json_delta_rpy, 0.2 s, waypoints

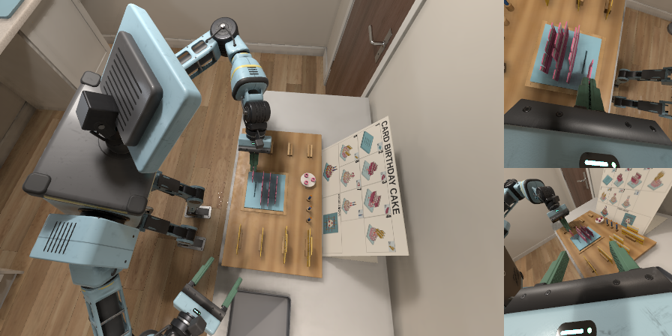R 412 -275 240, 40 85 -34, 89 -44 -8, 76. L 442 88 96, 0 -59 -81, -100 -1 0, 1. Base. Camera 501 -273 898, -7 41 -91, 99 12 -3

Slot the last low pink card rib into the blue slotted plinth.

{"right": {"position": {"x": 37.0, "y": 22.6, "z": -21.8}, "rotation": {"roll": -6.3, "pitch": 0.9, "yaw": 5.5}, "grip": 0.63}, "left": {"position": {"x": 8.2, "y": -46.1, "z": -1.0}, "rotation": {"roll": -0.2, "pitch": -0.3, "yaw": 0.1}, "grip": 0.00}}
